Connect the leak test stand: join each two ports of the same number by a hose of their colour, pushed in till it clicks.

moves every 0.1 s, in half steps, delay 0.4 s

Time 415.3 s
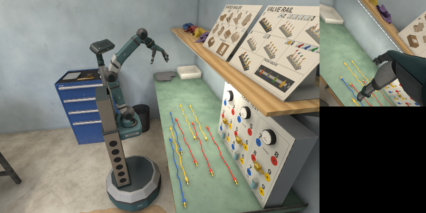C531 R493594570500600500595500532096t515488623i521606624m504606625e407604537

hold
R500498500
R500492500e500492500
R500482500e500482500
R500474500e498472500
R500466500e498464500
R500458500e500458500
R500450498e504456502
R500444498e510456503
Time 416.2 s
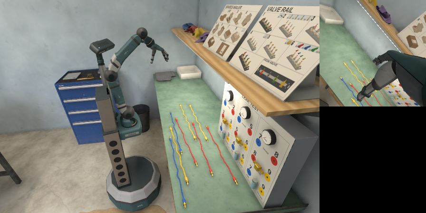C531 R493592570500600500595500532096t515488623i521606624m504606625e407602537

R500450500e506456502
R502458500e500456500
R500458500e500456500
R500458500e500458500
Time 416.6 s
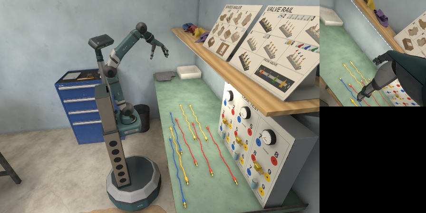C531 R493583570500600500595500532096t515488623i521606624m504606625e408594537

R500456500e500458500
R500458500e498456500
R500456500e498456500
R500456500e500456500
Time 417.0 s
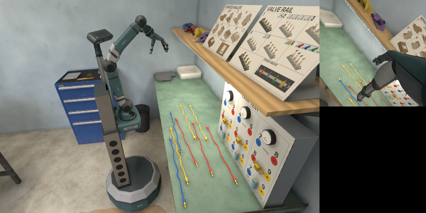C531 R493573570500600500595500532096t515488623i521606624m504606625e409585537

R500456500e500456500
R500458500e498456500
R500456500e500456500
R500456500e500456500
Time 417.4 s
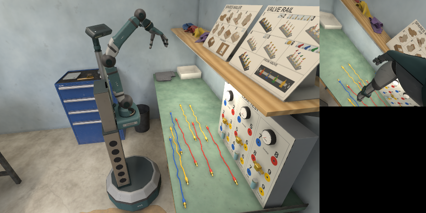C531 R493565570500600500595500532096t515488623i521606624m504606625e409576537

R502456500e500456500
R502458500e498456500
R500456498e500456500
R500456498e500456500
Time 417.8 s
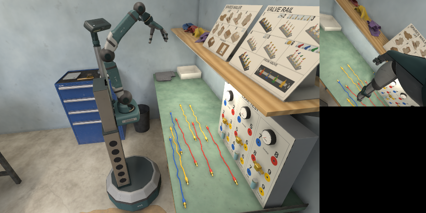C531 R493555570500600500595500532096t515488623i521606624m504606625e409567537

R500454500e500456500
R500456500e500456500
R500458500e500458500
R500460500e498458500
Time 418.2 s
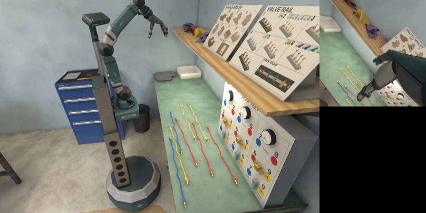C531 R493546570500600500595500532096t515488623i521606624m504606625e409558537

R500458500e498456500
R500456500e500456500
R500456500e500456500
R500456500e500456500
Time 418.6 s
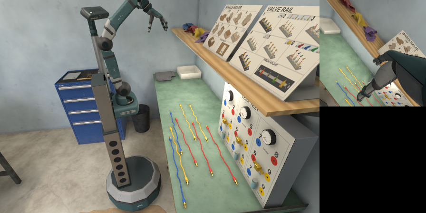C531 R493537570500600500595500532096t515488623i521606624m504606625e409549537

R500458500e498456500
R500464500e494458498
R500472500e490462497
R500482498e494474498
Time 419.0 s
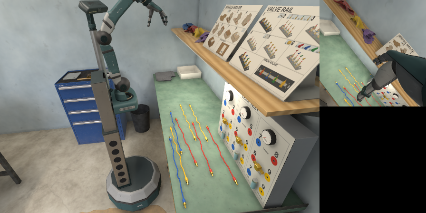C531 R493528570500600500595500532096t515488623i521606624m504606625e409540537

R500490498
R500496500
hold
hold
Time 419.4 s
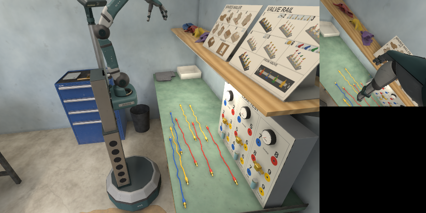C531 R493521570500600500595500532096t515488623i521606624m504606625e407531537

hold
B500500498
B499500493
B497500486
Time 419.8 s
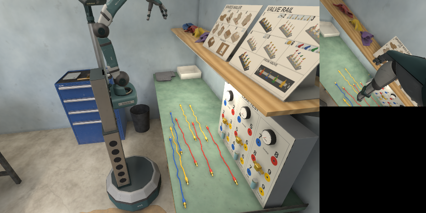C531 R493520570500600500595500532096t515488623i521606624m504606625e407530537

B495500479
B494500472
R500500498 B493500466
B492500460
B491500454
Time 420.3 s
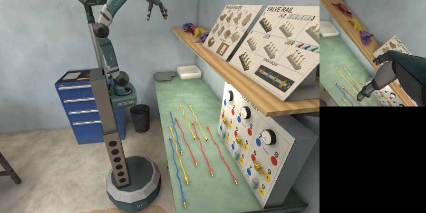C531 R494520569500600500595500531096t515488623i521606624m504606625e407530536

B489501448
B488501442
B487501437
R500498498 B486501433
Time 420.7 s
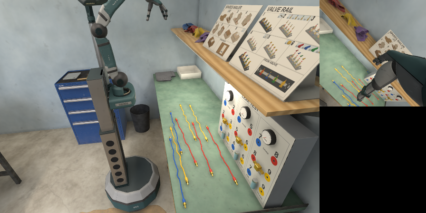C531 R493520560500600500598500521096t515488623i521606624m504606625e404530536

B485501429
B484501425
B484501421
B483501418
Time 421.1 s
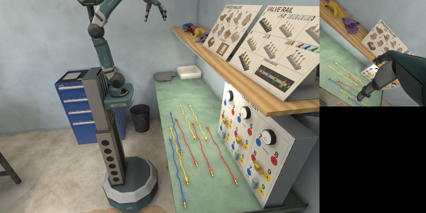C531 R491520545500600500600500505096t515488623i521606624m504606625e399530536

B483501415
B482502413
B482502412
B481502412
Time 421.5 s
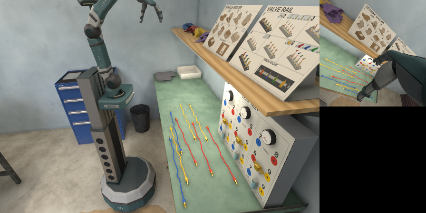C531 R485519526500600500599500484096t515488623i521606624m504606625e393530536

B481502412
B481502411
B482502411
B482502412
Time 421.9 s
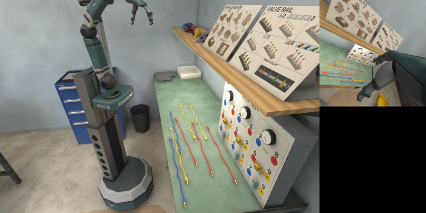C531 R472519506500600500592500460096t515488623i521606624m504606625e386530539

B483502414
B483502417
B483502419
B483502422
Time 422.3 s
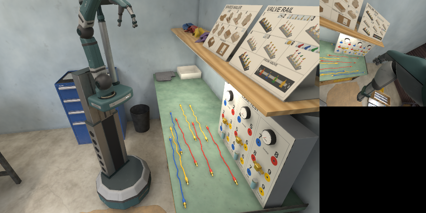C531 R454519490500600500578500438096t515488623i521606624m504606625e380530543

B485501425
B486501429
B486501433
B487501437
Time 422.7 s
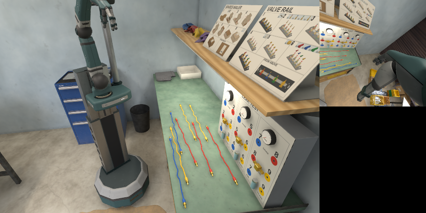C531 R437519479500600500563500423096t515488623i521606624m504606625e375530549

R498500502 B488501443
B490501448
B491501454
B492501460
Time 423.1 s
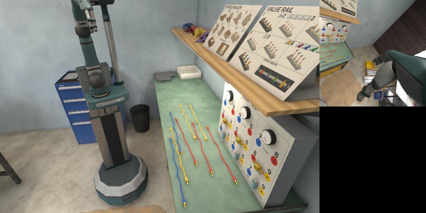C531 R416519473500600500543500410096t515488623i521606624m504606625e372530554

B493501466
R500500500 B494501472
B496501479
B497501486
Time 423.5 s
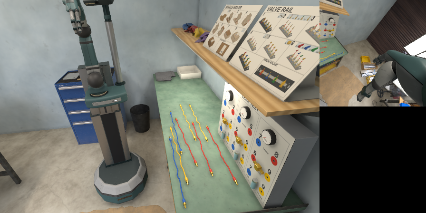C531 R401520472500600500529500404096t515488623i521606624m504606625e370530559

R502500500 B499501492
B502501497
B510501499
B520501499
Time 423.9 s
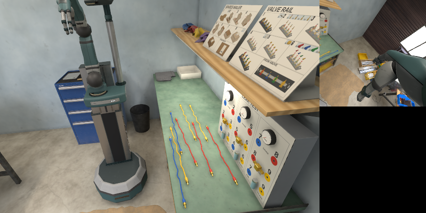C531 R394520472500600500521500402096t515488623i521606624m504606625e370530562

B530501496
B539500493
R500500496 B548500492
B555500493
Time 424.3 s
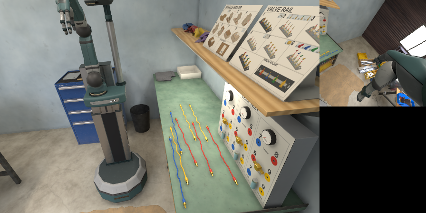C531 R393519472501600500521500402096t515488623i521606624m504606625e370530561

B561499494
B566499494
B571499495
B573499496
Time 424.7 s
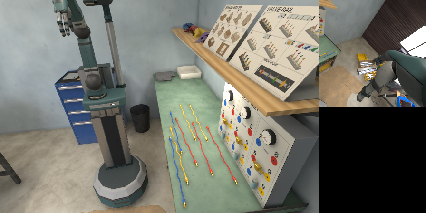C531 R397519457501600500521500402096t515488623i521606624m504606625e373530546

B573499496
B572499497
B569499498
B566499498
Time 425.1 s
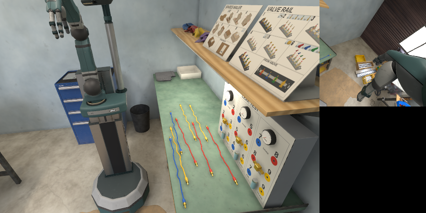C531 R401518437500600499520499402096t515488623i521606624m504606625e379530518

B562499500
B555499500
B549499500
B539499501
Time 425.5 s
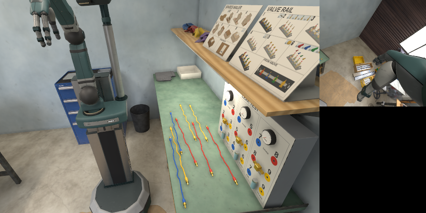C531 R407519402500600500519500402096t515488623i521606624m504606625e384529488

B530499501
B520499502
B510499502
B502499505
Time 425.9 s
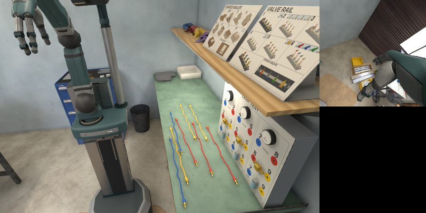C531 R410519380500600500519500402096t515488623i521606624m504606625e389529465

B501499509
B503499516
B505499523
B506499532
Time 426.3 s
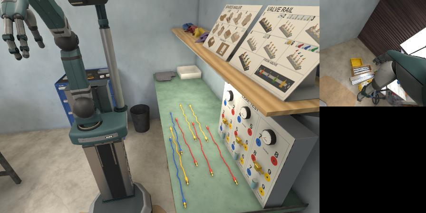C531 R412519368500600500519500402096t515488623i521606624m504606625e391529456

B507499539
B509499546
B511499552
B512499559
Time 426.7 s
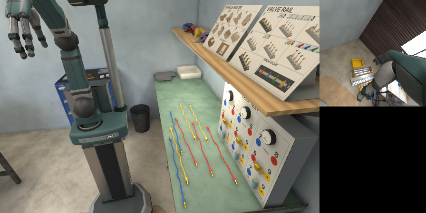C531 R415519369501600500522500402096t515488623i521606624m504606625e391529455

R504504496 B513500566
B515500573
B516500579
B515500583
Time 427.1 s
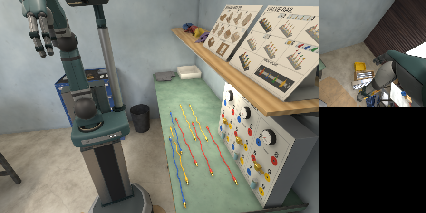C531 R427519369500600500535500406096t515488623i521606624m504606625e392529452

R478502479 B516500586
B517500589
B518501592
B518501596
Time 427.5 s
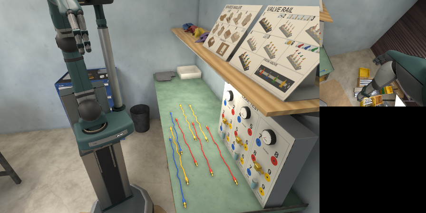C531 R448519374500600500552500414096t515488623i521606624m504606625e393530448

B519501596
B519501596
B519501596
B518501595
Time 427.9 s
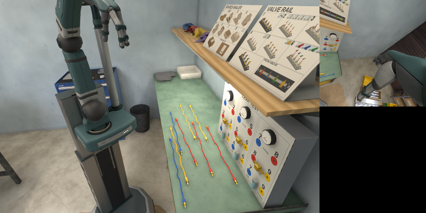C531 R468519383500600500570500429096t515488623i521606624m504606625e398530441

B519501591
R484504469502498500500 B520501589
B519501587
B516501584
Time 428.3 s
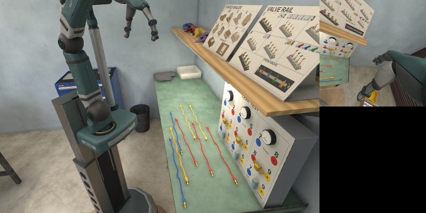C531 R486519399500600500586500449096t515488623i521606624m504606625e403530437

B515501579
B514501573
R499502490 B513501567
B511501560
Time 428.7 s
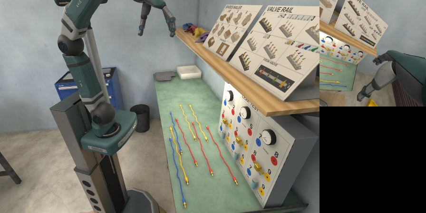C531 R498519411500600501596500471096t515488623i521606624m504606625e408530434

B510501553
B509501546
B508500538
B506500530
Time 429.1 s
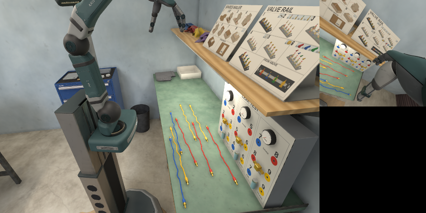C531 R506519428500600501600500491096t515488623i521606624m504606625e414530433

R500502502 B505500522
B503500514
hold
hold
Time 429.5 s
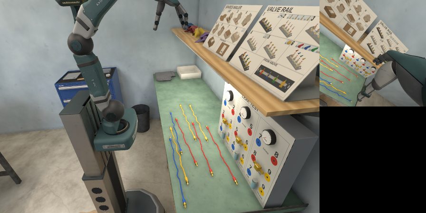C531 R510519440500600500600500505096t515488623i521606624m504606625e418530432

hold
hold
hold
hold
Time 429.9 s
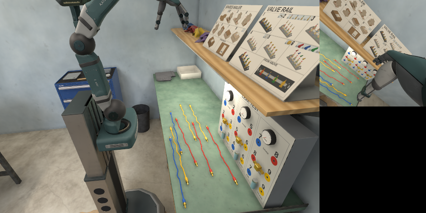C531 R511519445500600500600500509096t515488623i521606624m504606625e419530432

hold
hold
Rm500499500
Ri498500500m500488501
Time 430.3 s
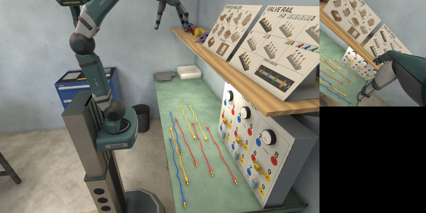C531 R511519445500600500600500509096t515488623i521606624m504606625e419530432

Ri496500500m500457488
Ri495500500m501442464
Rm502456455
Ri498500500m502480465
Rm501495485
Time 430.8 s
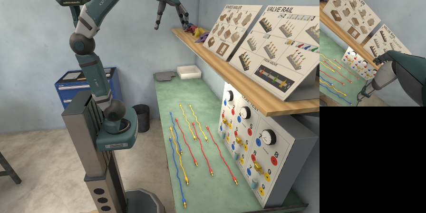C531 R511519445500600500600500509096t515488623i521606624m504603626e419530432

Rm500498493
Rm500500495
R510510499500500500500t500510501i500490501
R528526496498500500500t500512501i500489501
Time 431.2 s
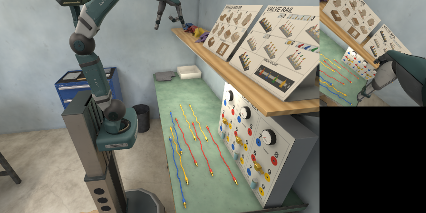C531 R511519445500600500600500509072t515488623i516604624m506545583e419530432

R556548492t500514501i500486501
R583568490496500498500t500512500i500487500
R599582487496500498500t500513500i500487500
R599592485496500498500t500513500i500488500
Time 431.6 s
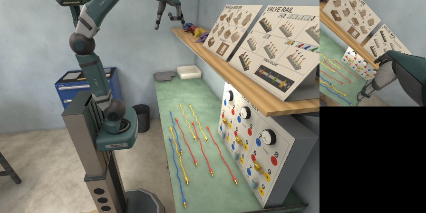C531 R511519445500600500600500509071t515488623i516605624m506544575e419530432

R593598483496500498500t500512500i500488500
R587604482496498496500t500510500i500495500
R575612481496498496500t500502500i500495500
R561620478496500498500t500502500
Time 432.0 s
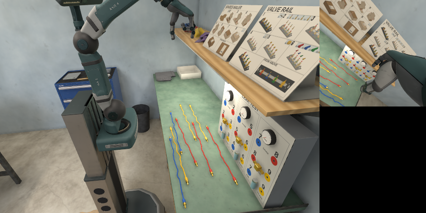C531 R526532443500600498600500509042t515507624i516584625m506544574e424529433

R540626475496500498500i500497500
R522632474496500496500t501515497i501485497m500500498
R508634473494500496500t500505499i500495499m500499500
R496634472t500499500i499503500m500500501
